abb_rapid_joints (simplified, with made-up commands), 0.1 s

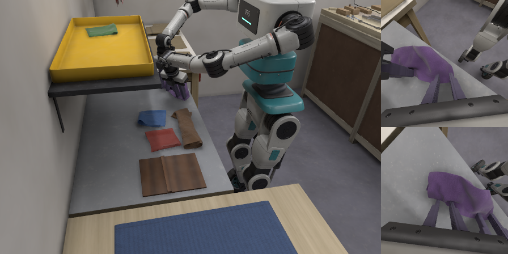R joints 81 52 -110 95 -98 64 6, 453 -295 14, 0 0 -100, -64 77 0, 30. L joints 64 -13 -89 49 91 -72 -77, 386 -180 17, -30 -29 -91, -71 71 0, 30. Torso joints 403. Base. Camera 657 1172 756, -19 -80 -56, -97 22 1
T_ROB_R: MoveAbsJ [80.9,51.7,-109.9,94.5,-98.4,63.8,6.1], v10, fine, tool0;
T_ROB_R: g_MoveTo 30.3;
T_ROB_L: MoveAbsJ [64.2,-13.3,-89.0,48.5,90.9,-72.1,-77.5], v10, fine, tool0;
T_ROB_L: g_MoveTo 29.6;
Set_torso [402.7];
Set_base [0.0,0.0,0.0];

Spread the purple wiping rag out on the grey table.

T_ROB_R: MoveAbsJ [80.7,51.8,-109.9,94.3,-98.5,63.6,5.9], v20, fine, tool0;
T_ROB_R: g_MoveTo 26.3;
T_ROB_L: MoveAbsJ [64.2,-13.6,-89.3,48.1,90.8,-72.3,-77.4], v20, fine, tool0;
T_ROB_L: g_MoveTo 26.6;
